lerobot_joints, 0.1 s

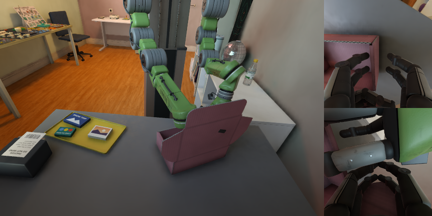R joints -11 23 37 21 99 -98 -66, 574 136 130, -10 92 -38, -3 38 93, 0, tips 19 -5 147, 18 8 146, -18 6 145, -18 -8 147. L joints -10 -20 66 60 44 -116 -31, 512 97 68, 17 -13 -98, -14 98 -15, 40, tips 19 28 147, 18 -28 147, -18 -28 147, -18 28 146. Torso joints 671. Base. Camera 987 -276 541, -80 21 -57, 21 98 6
{"right_j1.pos": -11.1, "right_j2.pos": 23.2, "right_j3.pos": 36.9, "right_j4.pos": 20.8, "right_j5.pos": 98.7, "right_j6.pos": -98.3, "right_j7.pos": -66.3, "right_grip.pos": 0, "right_thumb_x.pos": 18.8, "right_thumb_y.pos": -5.4, "right_thumb_z.pos": 147.5, "right_index_x.pos": 18.4, "right_index_y.pos": 7.8, "right_index_z.pos": 146.0, "right_middle_x.pos": -18.4, "right_middle_y.pos": 6.2, "right_middle_z.pos": 145.1, "right_ring_x.pos": -18.4, "right_ring_y.pos": -7.8, "right_ring_z.pos": 147.4, "left_j1.pos": -10.3, "left_j2.pos": -19.9, "left_j3.pos": 65.6, "left_j4.pos": 59.9, "left_j5.pos": 43.7, "left_j6.pos": -115.6, "left_j7.pos": -31.5, "left_grip.pos": 32, "left_thumb_x.pos": 18.9, "left_thumb_y.pos": 28.2, "left_thumb_z.pos": 147.2, "left_index_x.pos": 18.4, "left_index_y.pos": -28.1, "left_index_z.pos": 146.8, "left_middle_x.pos": -18.4, "left_middle_y.pos": -28.5, "left_middle_z.pos": 146.7, "left_ring_x.pos": -18.4, "left_ring_y.pos": 27.8, "left_ring_z.pos": 146.1, "t1.pos": 671.2, "forward.pos": 0.0, "left.pos": 0.0, "turn_left.pos": 0.0}

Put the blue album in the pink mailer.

{"right_j1.pos": -11.1, "right_j2.pos": 24.0, "right_j3.pos": 35.9, "right_j4.pos": 20.0, "right_j5.pos": 98.9, "right_j6.pos": -97.9, "right_j7.pos": -67.3, "right_grip.pos": 0, "right_thumb_x.pos": 18.5, "right_thumb_y.pos": -3.5, "right_thumb_z.pos": 146.8, "right_index_x.pos": 18.4, "right_index_y.pos": 4.0, "right_index_z.pos": 144.1, "right_middle_x.pos": -18.4, "right_middle_y.pos": 4.3, "right_middle_z.pos": 143.7, "right_ring_x.pos": -18.4, "right_ring_y.pos": -6.7, "right_ring_z.pos": 147.0, "left_j1.pos": -10.2, "left_j2.pos": -19.6, "left_j3.pos": 65.1, "left_j4.pos": 59.4, "left_j5.pos": 43.3, "left_j6.pos": -114.8, "left_j7.pos": -32.0, "left_grip.pos": 32, "left_thumb_x.pos": 18.9, "left_thumb_y.pos": 28.3, "left_thumb_z.pos": 147.2, "left_index_x.pos": 18.4, "left_index_y.pos": -28.4, "left_index_z.pos": 146.8, "left_middle_x.pos": -18.4, "left_middle_y.pos": -28.1, "left_middle_z.pos": 146.6, "left_ring_x.pos": -18.4, "left_ring_y.pos": 28.2, "left_ring_z.pos": 146.0, "t1.pos": 677.0, "forward.pos": -0.3, "left.pos": -0.1, "turn_left.pos": 0.0}
